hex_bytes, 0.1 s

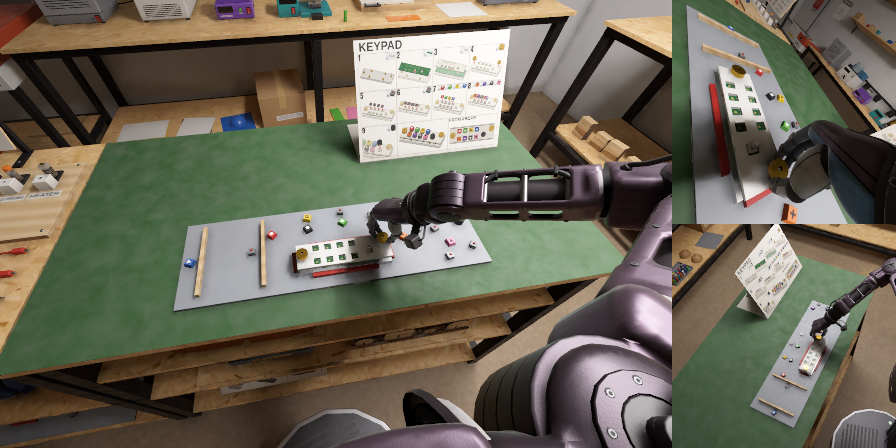R 98 512 371, 1 100 -1, -73 1 68, 17, tips 10 24 104, 20 53 105, 5 52 105, -8 34 48, -18 34 43. Base. Head -24 52. Camera 558, 0 78 62, 100 0 0

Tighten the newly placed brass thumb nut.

8027FF7F47EC7FC9E6FAD800800800800800800800800800800800800800800800800800800800800
